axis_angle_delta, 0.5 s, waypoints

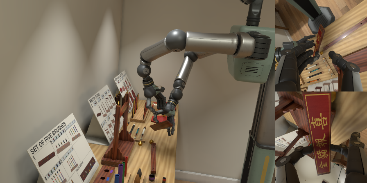R 463 -3 142, 30 66 -69, -83 -17 -53, 39, tips 0 -29 129, 23 84 143, 0 28 131, -23 77 145. L 488 53 261, -40 -10 -91, 55 77 -32, 40, tips 0 29 145, 23 -28 146, 0 -28 146, -23 -28 147. Base. Camera 394 1558 743, 14 -96 -25, -98 -16 9

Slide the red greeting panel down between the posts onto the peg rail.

right position: 0.0 0.0 0.0; gripper: 2.6; thumb: 0.0 0.6 -0.2; index: 0.0 0.5 -0.3; middle: 0.0 -1.1 -0.4; ring: 0.0 0.0 0.0
left position: -2.2 0.2 -5.7; rotation: -0.81 0.58 0.12 19.7; gripper: 3.6; thumb: 0.0 -0.2 0.0; index: 0.0 0.2 0.0; middle: 0.0 0.2 0.0; ring: 0.0 0.2 0.0
